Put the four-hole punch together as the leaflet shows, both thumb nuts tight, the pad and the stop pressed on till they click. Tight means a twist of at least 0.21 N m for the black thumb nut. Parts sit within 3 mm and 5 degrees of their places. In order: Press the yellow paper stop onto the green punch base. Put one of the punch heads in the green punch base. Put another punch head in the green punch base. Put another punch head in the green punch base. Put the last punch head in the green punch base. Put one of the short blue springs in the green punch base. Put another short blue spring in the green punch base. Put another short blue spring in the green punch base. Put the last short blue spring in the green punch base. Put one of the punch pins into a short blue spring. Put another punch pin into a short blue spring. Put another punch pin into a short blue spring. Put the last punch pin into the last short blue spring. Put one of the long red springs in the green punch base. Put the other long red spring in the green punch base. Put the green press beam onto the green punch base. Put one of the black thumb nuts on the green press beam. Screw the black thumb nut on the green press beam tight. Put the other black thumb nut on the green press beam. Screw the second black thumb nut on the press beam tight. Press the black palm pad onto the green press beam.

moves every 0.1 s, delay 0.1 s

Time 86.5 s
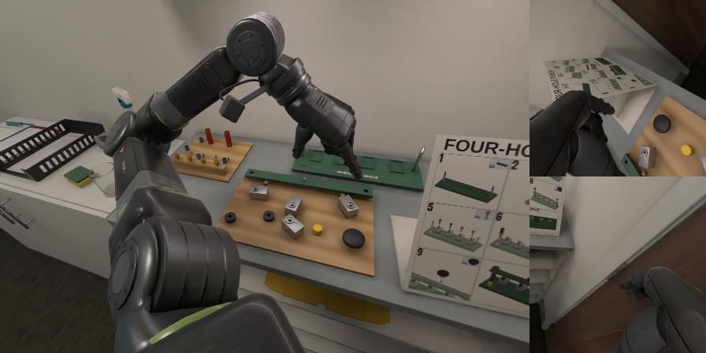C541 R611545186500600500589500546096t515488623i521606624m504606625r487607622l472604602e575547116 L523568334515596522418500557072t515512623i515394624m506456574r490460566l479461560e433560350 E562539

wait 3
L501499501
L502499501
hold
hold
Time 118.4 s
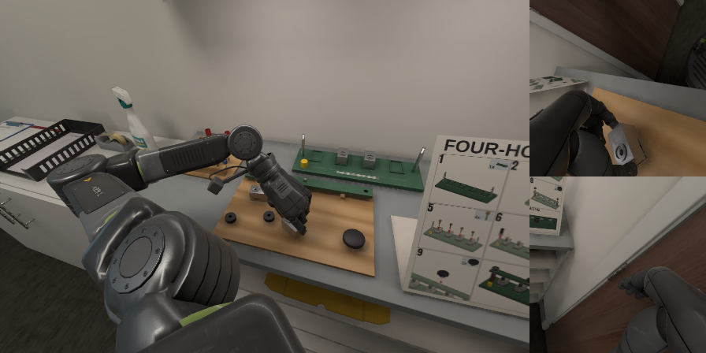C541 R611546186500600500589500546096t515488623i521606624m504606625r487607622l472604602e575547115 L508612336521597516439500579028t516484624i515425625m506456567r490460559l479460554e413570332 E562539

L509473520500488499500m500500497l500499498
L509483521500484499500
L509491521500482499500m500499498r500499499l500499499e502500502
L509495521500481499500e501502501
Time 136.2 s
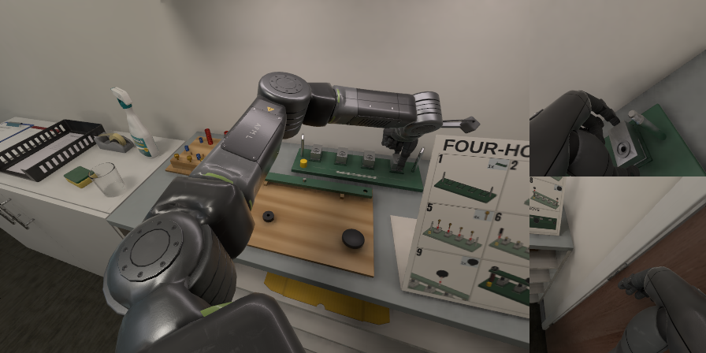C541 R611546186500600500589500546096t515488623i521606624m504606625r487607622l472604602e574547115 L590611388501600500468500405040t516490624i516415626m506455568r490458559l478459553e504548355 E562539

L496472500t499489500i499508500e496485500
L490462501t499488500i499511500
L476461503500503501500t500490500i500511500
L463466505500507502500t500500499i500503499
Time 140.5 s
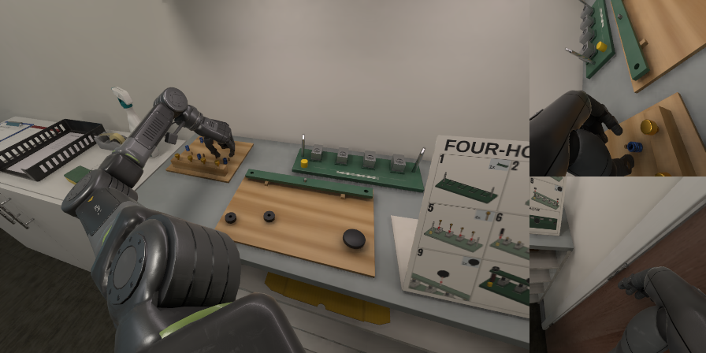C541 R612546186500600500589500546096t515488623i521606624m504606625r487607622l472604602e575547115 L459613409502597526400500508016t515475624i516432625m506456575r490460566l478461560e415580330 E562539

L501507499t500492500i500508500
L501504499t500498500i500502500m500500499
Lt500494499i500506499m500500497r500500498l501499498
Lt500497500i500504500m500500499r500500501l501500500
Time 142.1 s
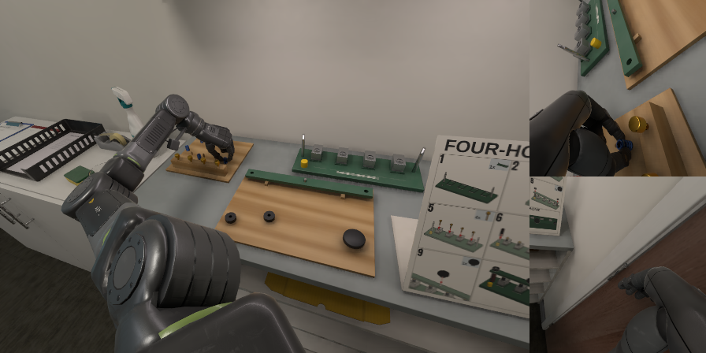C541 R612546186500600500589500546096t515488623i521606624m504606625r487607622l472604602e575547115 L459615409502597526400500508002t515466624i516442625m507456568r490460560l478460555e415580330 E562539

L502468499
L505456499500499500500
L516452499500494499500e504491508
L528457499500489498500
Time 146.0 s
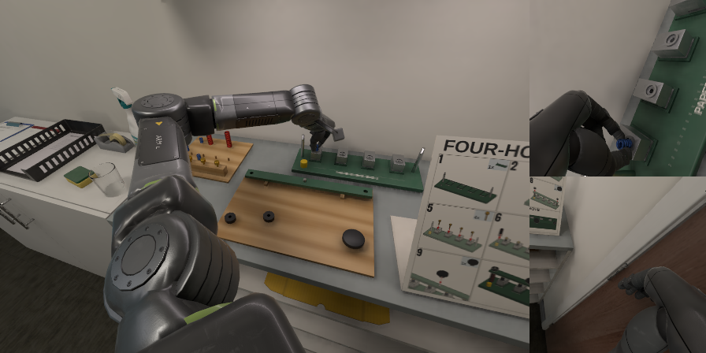C541 R611546186500600500589500546096t515488623i521606624m504606625r487607622l472604602e575547115 L534607405483596522424501436002t516466624i516442625m507456566r490458559l478460553e448553357 E562539

hold
L500499500
hold
hold
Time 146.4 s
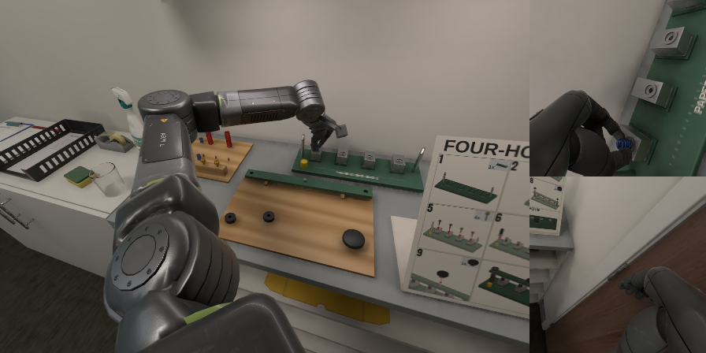C541 R611546186500600500589500546096t515488623i521606624m504606625r487607622l472604602e575547115 L534607406482596521424500435002t516466624i516442625m507456566r490458559l478460553e449552357 E562539

Lt500496499i501504499
Lt500499500i500501500
L500498500t500501500i500499500
Lt500502500i500499500
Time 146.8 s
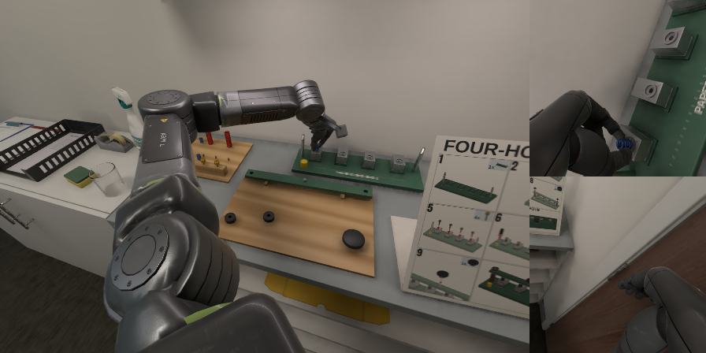C541 R611546186500600500589500546096t515488623i521606624m504606625r487607622l472604602e575547115 L534607406482596521424500435003t516467625i516441625m507456566r490458559l478460553e449552357 E562539

Lt500502500i500498500
L501498500t500502500i499497500
L501493499t500505500i499495500m500500501r500500501l500500501
L500485500t500502500i500498500m500500502r500502503l500501503
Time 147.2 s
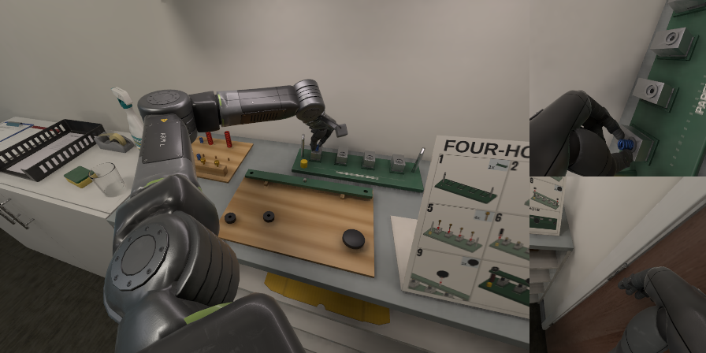C541 R611546186500600500589500546096t515488623i521606624m504606625r487607622l472604602e575547115 L534606406482596521424500435006t516469625i516438625m507456566r490458559l478460553e449552357 E562539

L495474502t500505500i500494500r500502503l501501504
L487466504m500500502r500502503l501501504
L473470509499499500500m500500502r500500502
L461477515499498500500m500500502r500500502l500500502
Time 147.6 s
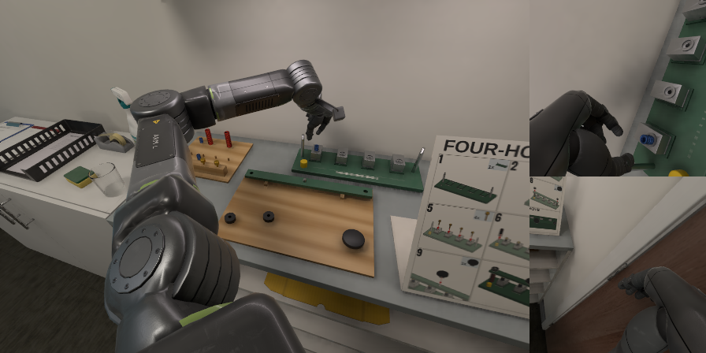C541 R611546186500600500589500546096t515488623i521606624m504606625r487607622l472604602e575547115 L528593408482596520424500435015t515474625i516432625m507456569r490460563l479461558e444553356 E562539

L454486518500497500500m500500502r500500502
L452494518500496500500m500500502l500500501
L451498519500496500500m499500502r500500502e477517487
L451499519500496501500m499500502e481518487
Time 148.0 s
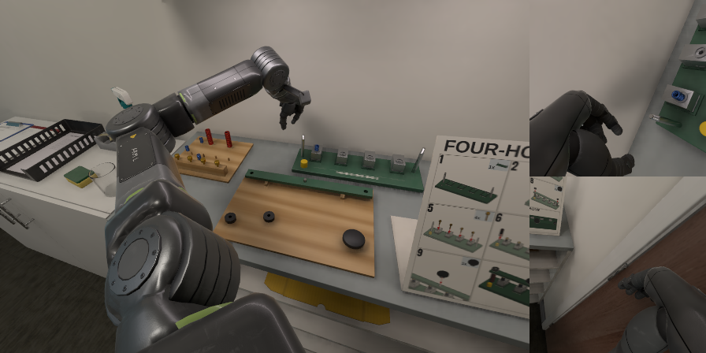C541 R611545186500600500589500546096t515488623i521606624m504606625r487607622l472604602e575547115 L507589416482597519428500431015t515474625i515431625m507456571r491460565l479461559e433558350 E562539

L451499518500496501500m500500502e483516488
L451499518500496500500m500500502e484512488
L450501518500496500500e486510489
L451499519500496500500m500500501e490511491
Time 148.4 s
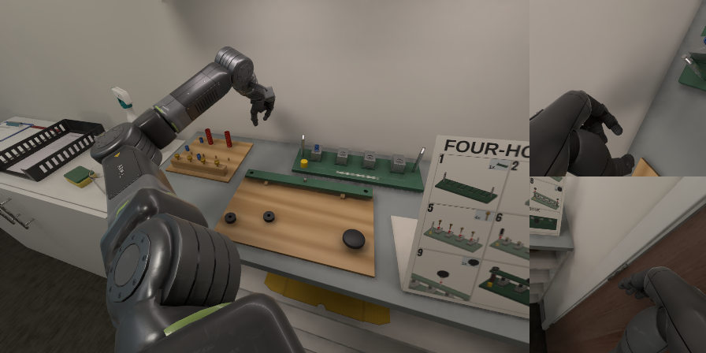C541 R611546186500600500589500546096t515488623i521606624m504606625r487607622l472604602e575547115 L488590423481597518431500427015t515474625i516431625m506456573r491460566l479461559e428564346 E562539

L451499519500496500500
L452499519500496500500
L453499518500496501500
L451500519501496501500
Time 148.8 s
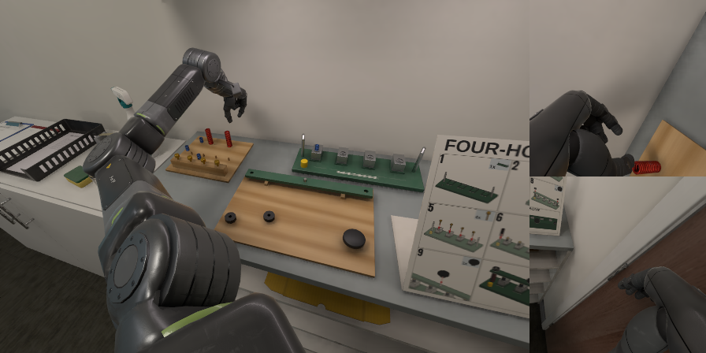C541 R611545186500600500589500546096t515488623i521606624m504606625r487607622l472604602e575547115 L467590431481597516436500424015t515474625i516431625m506456574r491460566l479461559e424567343 E562539

L451502519501496501500
L452504518500496500500
L455511517500496500500e504501503
L459519516500496501500
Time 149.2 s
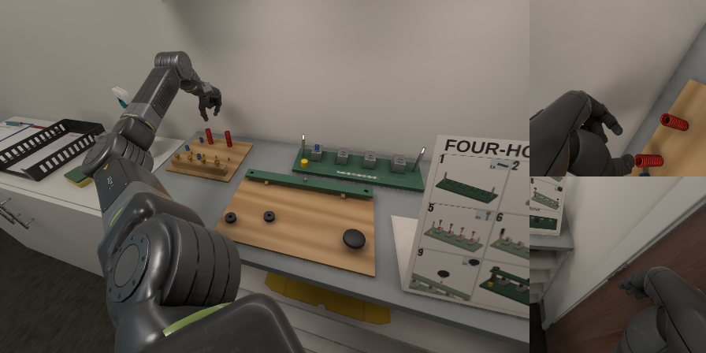C541 R611546186500600500589500546096t515488623i521606624m504606625r487607622l472604602e575547115 L443593441480597515441500419015t515474625i516431625m506456574r491460566l479461559e424567343 E562539

L468529513
L479535508501499501500
L489531504
L498522501
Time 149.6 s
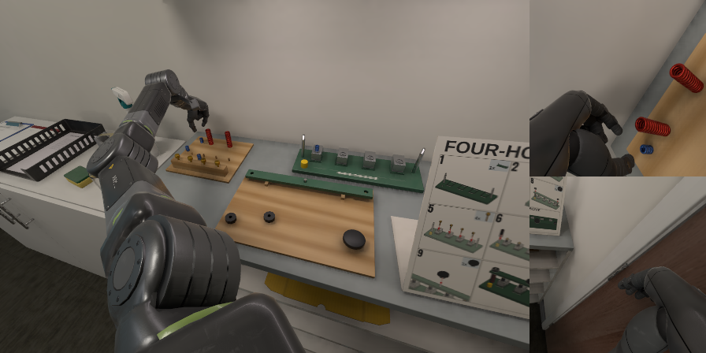C541 R612546186500600500589500546096t515488623i521606624m504606625r487607622l472604602e575547115 L432607445479597514443500418015t515474625i516431625m506456574r491460566l479461559e425569343 E562539

L501511500
L501503499
hold
hold
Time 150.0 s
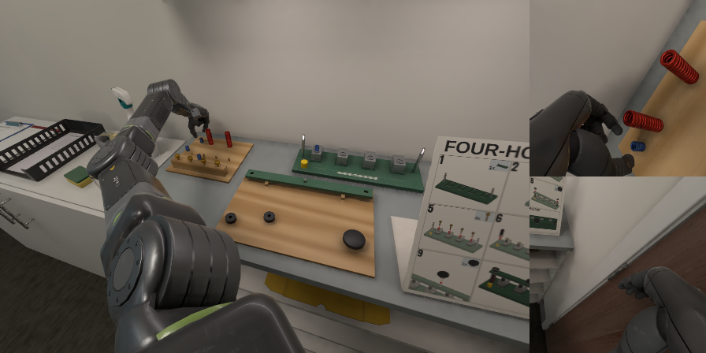C541 R612546186500600500589500546096t515488623i521606624m504606625r487607622l472604602e575547115 L431610445479597515443500418015t515474625i516431625m506456574r491460566l479461559e425569343 E562539

hold
L502499500
L502502500
L502508500
L501512499500499500500
L501512499
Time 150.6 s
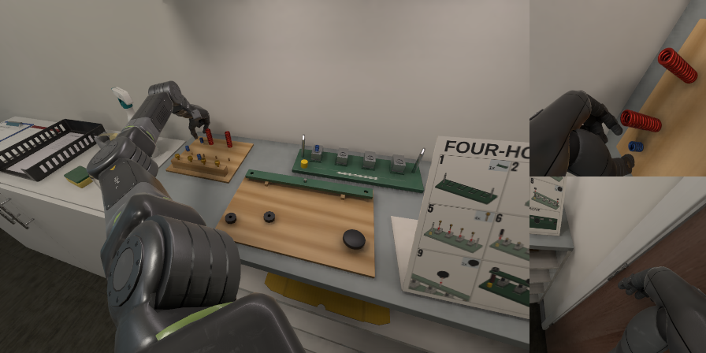C541 R612546186500600500589500546096t515488623i521606624m504606625r487607622l472604602e575547115 L432613445479597515443500418015t515474625i516431625m506456574r491460566l479461559e425570343 E562539

L502508499t500494500i500505500
L502505500i500511500
hold
Lt499495500i500506500
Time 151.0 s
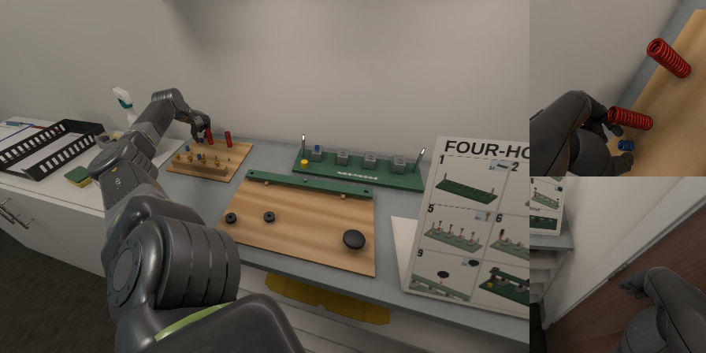C541 R612546186500600500589500546096t515488623i521606624m504606625r487607622l472604602e575547115 L432617445479597514443500418009t516470625i515436626m506456574r491460566l479461559e425571343 E562539

Lt499495500
Lt500498499i501503499
Lt501496498i501507498m500500498r500499498l500500498
Lm500500497r500500497l501500497
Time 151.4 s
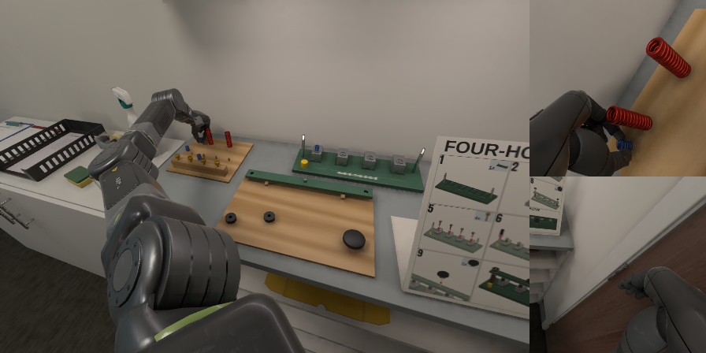C541 R612546186500600500589500546096t515488623i521606624m504606625r487607622l472604602e575547115 L432617445479597514443500418003t515467625i516442626m506456574r491460566l479461559e425571343 E562539

Lt501494498i501506498m500500497
L503499499m500500497r500500497l501499497
Lm500500497r500500497
Lm500500497
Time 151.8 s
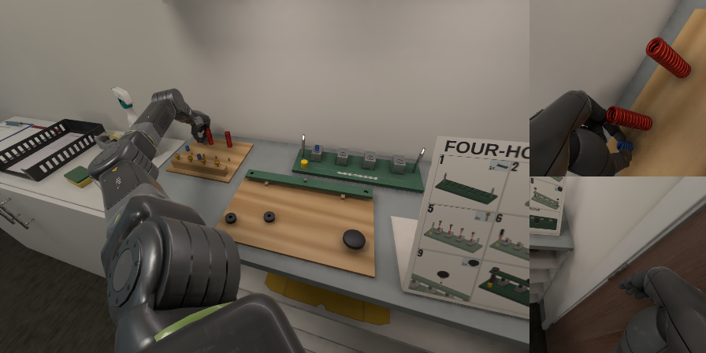C541 R612546186500600500589500546096t515488623i521606624m504606625r487607622l472604602e575547115 L432617445479597515443500418002t515467624i516443625m506456571r491460563l479461556e425571343 E562539

Lm500500497r499499498l500499498
hold
L501497499
L501490499t501495499m500500499r500499499
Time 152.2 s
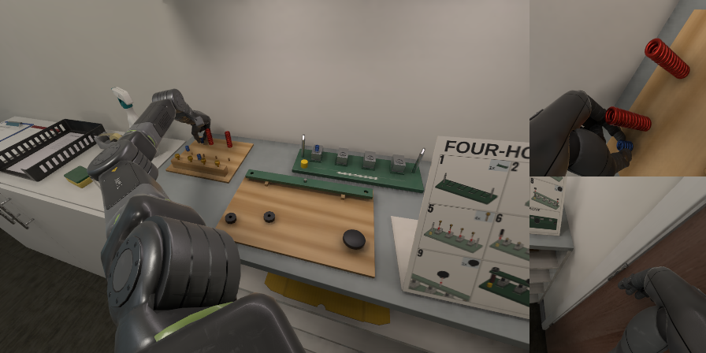C541 R612546186500600500589500546096t515488623i521606624m504606625r487607622l472604602e575547115 L432617445479597515443500418002t515467624i516443625m506456567r490459560l479459554e425571342 E562539

L501482500
L502469500e502495503
L504459499e503493505
L513453495
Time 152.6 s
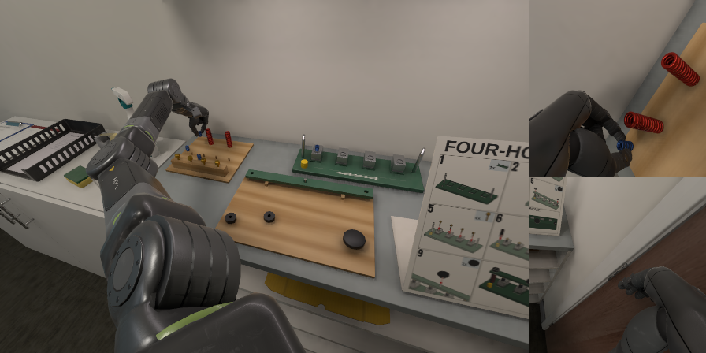C541 R612546186500600500589500546096t515488623i521606624m504606625r487607622l472604602e575547115 L432607445479597515443500418003t515467624i516443625m507456566r490459559l479459553e425570343 E562539

L524455491501500500500
L536465487501500499500
L544477484501500499500
L548487482501500499500
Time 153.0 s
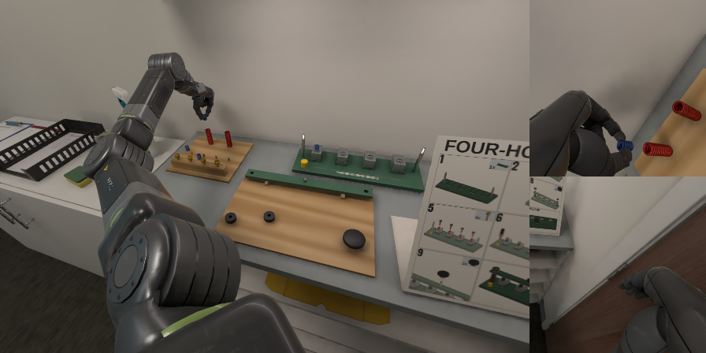C541 R612546186500600500589500546096t515488623i521606624m504606625r487607622l472604602e575547115 L444590440480597516443502418003t515467624i516443625m507456566r490459559l479459553e424567343 E562539

L551493481501500499500e498504497
L553496480502501499500e500504499
L552498480502501498500e501500501
L551499481501500498500e504497504
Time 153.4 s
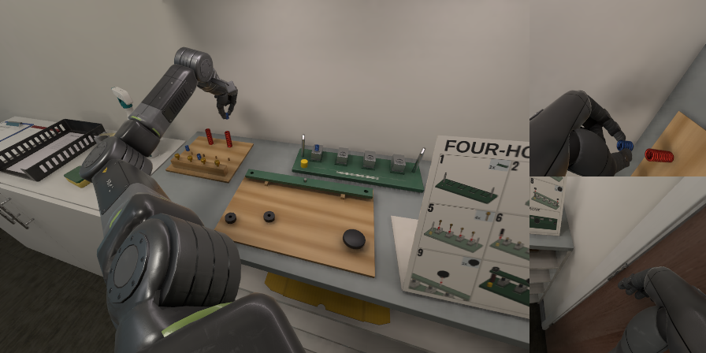C541 R611546186500600500589500546096t515488623i521606624m504606625r487607622l472604602e575547115 L468588431482596520443506418003t515467624i516443625m507456566r490459559l479459553e423568342 E562539

L552500481501500499500e507494507
L552499481501500499500e509494508
L552499480501500498500
L552498480502500498500
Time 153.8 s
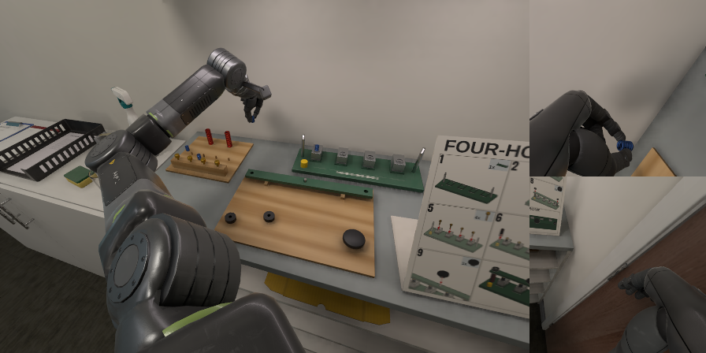C541 R611546186500600500589500546096t515488623i521606624m504606625r487607622l472604602e575547115 L491588422484596521443509418003t515467624i516443625m507456566r490459559l479459553e427565345 E562539

L551499481
L551499481501500499500
L551499481502501498500
L552500480
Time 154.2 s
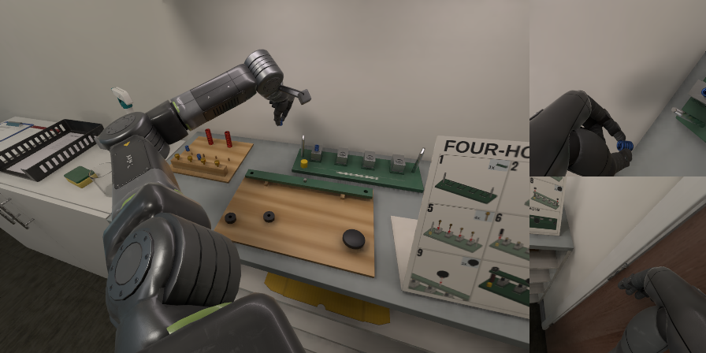C541 R611546186500600500589500546096t515488623i521606624m504606625r487607622l472604602e575547115 L510588415485596523444511418003t515467624i516443625m507456566r490459559l479459553e432560350 E562539

L552499480501500499500
L551499481502500499500
L551501481502500498500
L549505481502500498500e538483510
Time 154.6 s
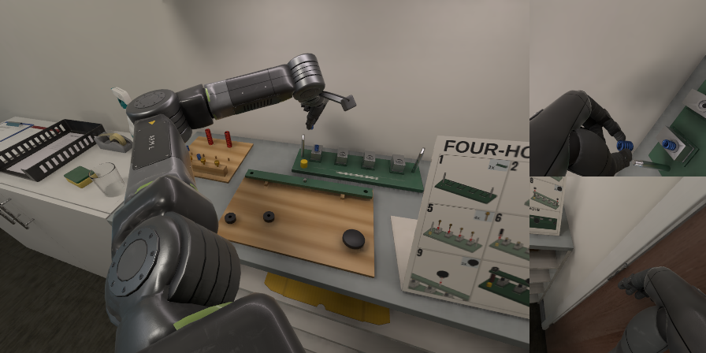C541 R611546186500600500589500546096t515488623i521606624m504606625r487607622l472604602e575547115 L535588406487596526444515419003t515467624i516443625m507456566r490459559l479459553e450550357 E562539

L547511482e540482508
L541520485501500499500e538489507
L531529488e531498505
L518529493
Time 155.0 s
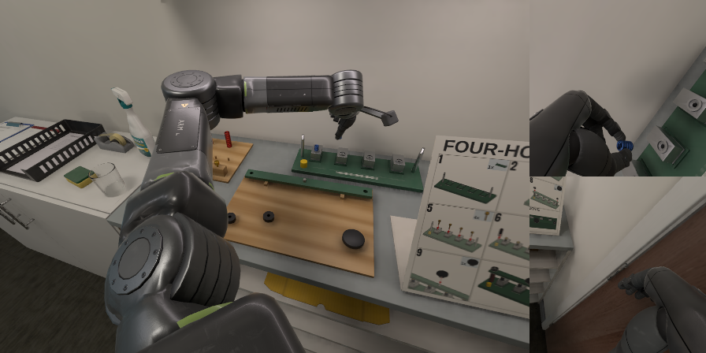C541 R611546186500600500589500546096t515488623i521606624m504606625r487607622l472604602e575547115 L551595400488595528444517419003t515467624i516443625m507456566r490459559l479459553e462546360 E562539

L505522498t502494499i500505499
L500512499
hold
hold
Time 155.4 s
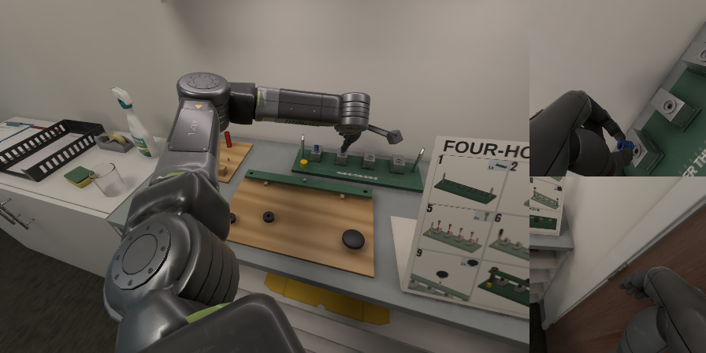C541 R611546186500600500589500546096t515488623i521606624m504606625r487607622l472604602e575547115 L554603398488595528444517419002t517467624i516443626m507456566r490459559l479459553e468547361 E562539

hold
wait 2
L498500500
hold
hold
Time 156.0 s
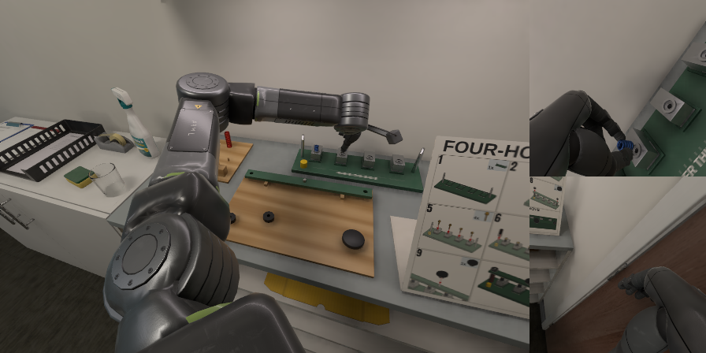C541 R611546186500600500589500546096t515488623i521606624m504606625r487607622l472604602e575547115 L554603398488595528444517419002t517467624i516443626m507456566r490459559l479459553e467547361 E562539

Lt500495498i501506498
hold
L500500500501500500500
L500503500502500500500
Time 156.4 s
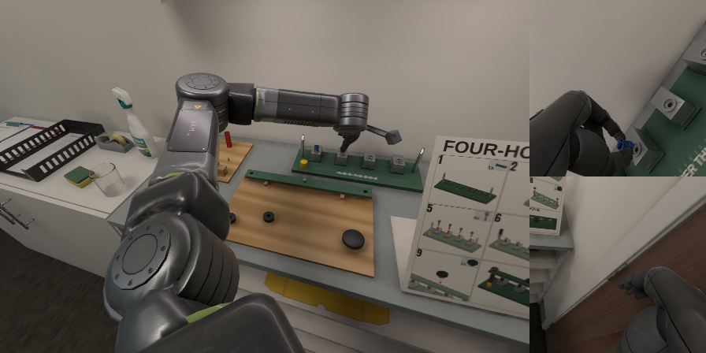C541 R611546186500600500589500546096t515488623i521606624m504606625r487607622l472604602e575547115 L554603398488595528444517419002t516467624i516443625m507456566r490459559l479459553e467547361 E562539

L499506501503500500500
L499506501
L499505500501500500500
L498502498
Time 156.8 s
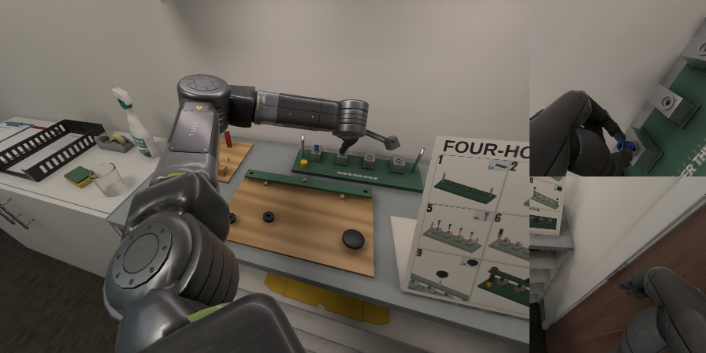C541 R611546186500600500589500546096t515488623i521606624m504606625r487607622l472604602e575547115 L553606399488594531444519420003t516467624i516443625m507456566r490459559l479459553e467548361 E562539

L498500497500500501500
L499499500496500503500
L501500502492500505500
L502500502491500506500t499495499
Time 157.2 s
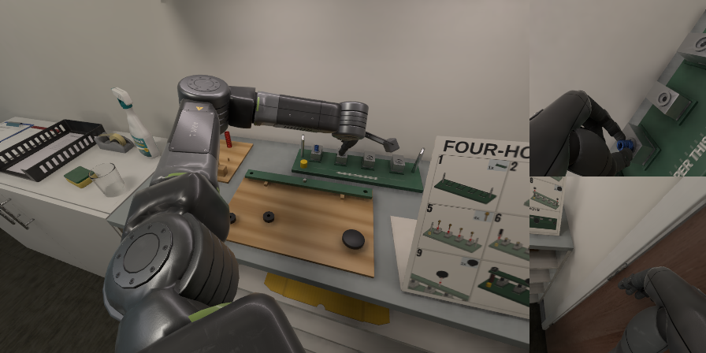C541 R611546186500600500589500546096t515488623i521606624m504606625r487607622l472604602e575547115 L553606399486595527443515419002t516467624i516443625m507456566r490459559l479459553e468548361 E562539

L502500502491500506500
L501500501495500504500
L500500501
hold
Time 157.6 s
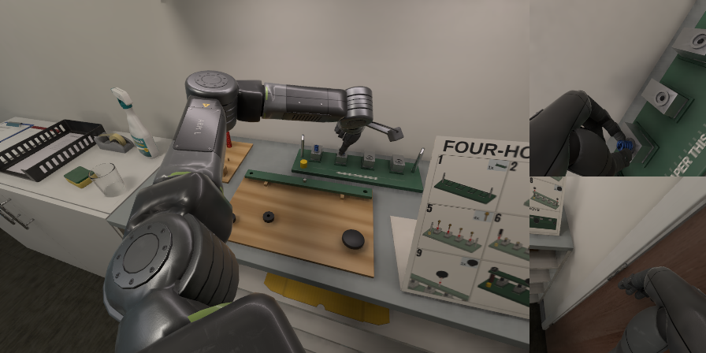C541 R611546186500600500589500546096t515488623i521606624m504606625r487607622l472604602e574547115 L553607399479596518443503418002t515467624i516443625m507456566r490459559l479459553e471547361 E562539

L500499500
hold
hold
Lt501496499i501504499
